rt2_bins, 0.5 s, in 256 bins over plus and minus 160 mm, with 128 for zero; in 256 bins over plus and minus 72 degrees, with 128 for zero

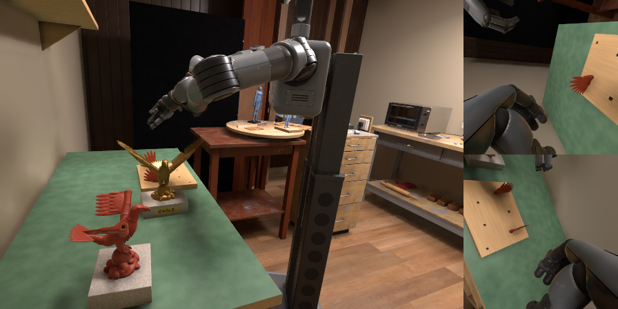R 544 -291 307, 6 -42 -90, 69 67 -27, 35, tips 16 21 123, 26 73 124, 6 72 125, -13 40 67. L 586 42 267, 63 26 -73, -38 92 -1, 35, tips 17 -21 123, 26 -73 124, 6 -72 124, -13 -40 67. Base. Camera 213 1052 476, 5 -96 -29, -100 -7 7

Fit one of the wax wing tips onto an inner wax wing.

0 128 129 128 128 128 128 163 128 128 128 128 128 128 128 128 128 128 128 128 128 129 129 128 128 128 163 128 128 128 128 128 128 128 128 128 128 128 128 128 128 110
